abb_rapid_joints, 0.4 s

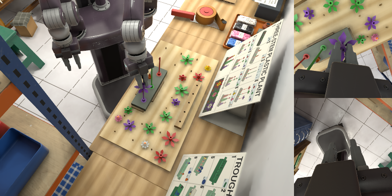R joints 14 -16 13 143 1 31 -4, 270 -240 134, 14 -3 -99, -19 -98 0, 32. L joints -29 31 -4 96 -11 45 37, 496 -24 161, 26 0 -96, 1 -100 0, 13. Torso joints 646. Camera 937 -208 873, -46 21 -87, 43 90 -1
T_ROB_R: MoveAbsJ [13.8,-15.6,12.7,143.3,0.6,31.4,-3.5], vmax, fine, tool0;
T_ROB_R: g_MoveTo 31.5;
T_ROB_L: MoveAbsJ [-29.4,31.0,-4.4,95.5,-10.7,44.9,36.6], vmax, fine, tool0;
T_ROB_L: g_MoveTo 12.8;
Set_torso [645.7];

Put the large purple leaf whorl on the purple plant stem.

T_ROB_L: MoveAbsJ [-29.2,31.5,-3.7,96.0,-10.4,43.3,37.0], vmax, fine, tool0;
T_ROB_L: g_MoveTo 0.4;
